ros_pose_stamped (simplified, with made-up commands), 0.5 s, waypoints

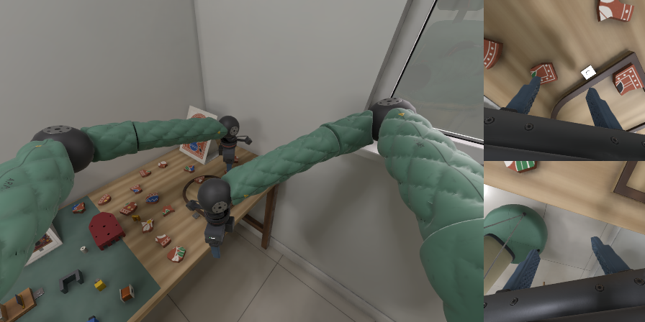R 505 -8 834, 0 0 -100, 94 -33 0, 81. L 862 -83 833, 0 0 -100, -98 18 1, 72. Base. Camera 152 -16 1422, 78 -13 -61, -17 -99 0
right_pose: {position: {x: 0.5046, y: -0.0083, z: 0.8343}, orientation: {x: 0.816, y: 0.578, z: 0.000, w: 0.000}}
right_gripper: {position: 0.0807}
left_pose: {position: {x: 0.8620, y: -0.0828, z: 0.8330}, orientation: {x: 0.640, y: -0.768, z: -0.003, w: 0.000}}
left_gripper: {position: 0.0717}
base: {forward: 0.0000, left: 0.0000, turn_left: 0.000}

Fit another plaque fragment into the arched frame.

right_pose: {position: {x: 0.5043, y: -0.0086, z: 0.8346}, orientation: {x: 0.816, y: 0.578, z: 0.000, w: 0.001}}
left_pose: {position: {x: 0.8701, y: -0.2611, z: 0.8190}, orientation: {x: 0.387, y: -0.922, z: -0.001, w: -0.002}}
base: {forward: -0.0001, left: 0.0000, turn_left: 0.000}
